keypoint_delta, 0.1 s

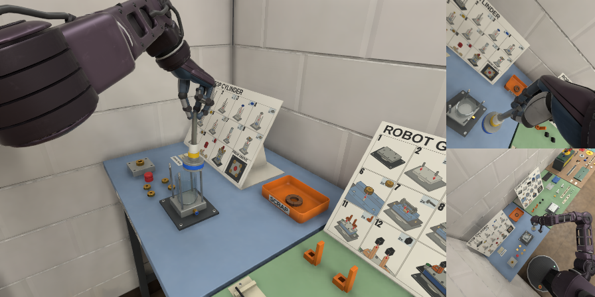R -60 175 533, -6 100 -4, 83 8 55, 3, tips 12 28 104, 21 42 105, 4 45 105, -9 36 47, -18 35 43. Base. Camera 1328, 0 44 90, 100 1 0

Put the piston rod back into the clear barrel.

R484500544497499499489499494t502512496i498493497m500495497r500500500l500500500 B500500500
